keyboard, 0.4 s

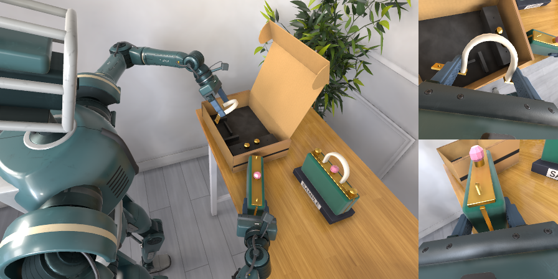R 133 723 383, 12 30 95, 99 0 -13, 52. L 46 610 735, 53 78 -31, -24 -22 -95, 91. Base. Camera 777, -2 73 68, 100 2 0

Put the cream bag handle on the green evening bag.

R> x10 L> d3 r7 s10 k3 e10 l13 x10
